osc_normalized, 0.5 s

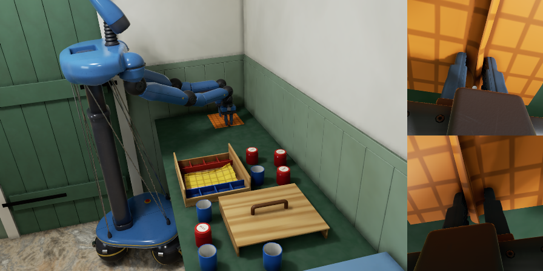R 685 -15 13, 0 0 -100, 98 -18 0, 24. L 713 144 13, 0 0 -100, -98 18 0, 24. Base. Camera -194 -1929 955, 31 85 -44, 92 -37 -8

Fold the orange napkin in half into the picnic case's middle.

[0.002, 0.003, 0.000, -0.008, 0.000, 0.000, 0.80, -0.001, 0.000, 0.000, 0.000, -0.005, -0.002, 0.80, 0.000, 0.000, 0.000]
